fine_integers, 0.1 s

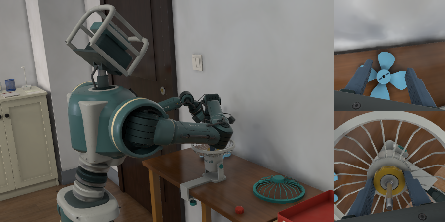R 507 43 137, 0 0 -100, -70 -71 0, 49. L 658 237 150, 58 -21 -79, -34 -94 0, 56. Base. Camera -432 -1238 717, 48 84 -25, 86 -51 -7
50744,4326,13657,-29034,11942,76,4941,65758,23716,14991,28252,-5010,9691,5649,0,0,0

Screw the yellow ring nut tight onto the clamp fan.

50621,4396,13557,-27425,15270,72,3942,65767,23752,14989,28249,-5007,9687,5648,5,9,2
